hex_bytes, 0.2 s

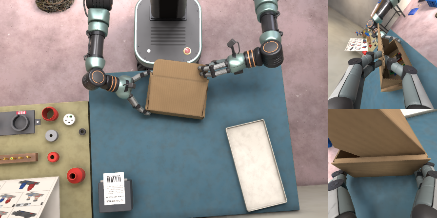R -59 1267 257, 83 55 -11, -13 0 -99, 126, tips 0 -85 139, 12 81 141, -12 79 144. L 137 1111 310, -93 35 -13, 21 78 59, 0, tips 0 7 145, 12 -7 146, -12 -6 146. Base. Camera 2161, 0 99 15, 100 0 0

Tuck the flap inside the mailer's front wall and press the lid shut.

8037FE8038008008000008008008008008008008008008007FC91482B7FC7F59C0FFF800800800800800800800800800800800800
